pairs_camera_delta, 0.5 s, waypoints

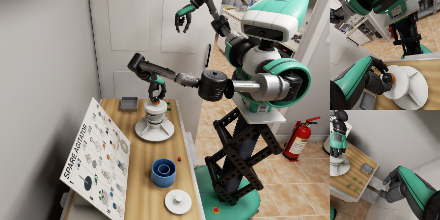R 92 -440 1182, -6 83 56, -99 -1 -10, 7, tips 15 31 124, 15 62 125, 6 44 75, -10 40 66, -21 39 59. L -42 -60 1049, -6 83 55, -78 30 -55, 35, tips 15 -22 125, 24 -72 126, 6 -72 125, -10 -40 66, -21 -40 59. Base. Camera 751, 6 -83 -56

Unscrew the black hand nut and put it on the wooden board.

R: position x=+0 y=+0 z=+0 grip=+1 thumb thumb_x=+0 thumb_y=+0 thumb_z=+0 index index_x=+0 index_y=+1 index_z=+0 middle middle_x=+0 middle_y=+0 middle_z=+0 ring ring_x=+0 ring_y=+0 ring_z=+0 little little_x=+0 little_y=+0 little_z=-1 | L: position x=-1 y=+0 z=+1 grip=-10 thumb thumb_x=+0 thumb_y=-2 thumb_z=+0 index index_x=+0 index_y=+8 index_z=+0 middle middle_x=+0 middle_y=+5 middle_z=+0 ring ring_x=+0 ring_y=+0 ring_z=-1 little little_x=+0 little_y=+0 little_z=-1
